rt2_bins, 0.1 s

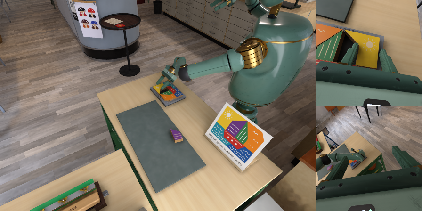R 417 -129 479, 65 57 -50, 61 -79 -12, 110. L 545 270 36, 29 71 -65, 93 -38 0, 54. Base. Camera -84 1096 849, 44 -56 -70, -79 -61 -1

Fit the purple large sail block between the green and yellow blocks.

0 128 128 128 128 128 128 0 128 128 131 128 128 128 108 128 128 128
